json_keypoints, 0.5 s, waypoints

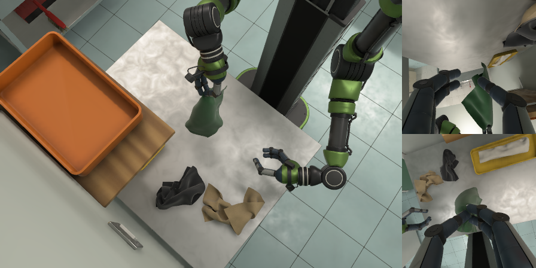R 407 -60 1174, 24 0 -97, -17 -98 -4, 0, tips 0 -6 144, 12 4 147, -12 5 146. L 396 187 964, 0 -85 -53, 94 -18 29, 31, tips 0 24 145, 12 -23 146, -12 -23 147. Base. Camera 729 210 2141, -21 -19 -96, -66 75 0
{"right": {"points": [378.3, -60.3, 1290.5, 408.7, -50.2, 1174.4, 405.4, -69.9, 1173.6], "thumb": [0.0, -6.1, 144.4], "index": [11.5, 4.4, 146.6], "middle": [-11.5, 5.0, 146.4]}, "left": {"points": [395.1, 288.4, 1027.3, 419.3, 182.2, 970.9, 371.7, 191.3, 956.1], "thumb": [0.0, 24.4, 145.2], "index": [11.5, -23.2, 146.4], "middle": [-11.5, -23.4, 146.8]}, "base": [0.0, 0.0, 0.000]}

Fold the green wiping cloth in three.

{"right": {"points": [378.2, -60.2, 1290.5, 408.6, -50.2, 1174.4, 405.3, -69.9, 1173.6], "thumb": [0.0, 17.2, 130.7], "index": [11.5, -15.0, 136.3], "middle": [-11.5, -14.4, 136.1]}, "left": {"points": [395.0, 288.4, 1027.3, 419.4, 182.2, 971.0, 371.5, 191.3, 956.1], "thumb": [0.0, 24.9, 145.6], "index": [11.5, -23.6, 146.7], "middle": [-11.5, -23.3, 146.9]}, "base": [0.1, 0.0, 0.000]}
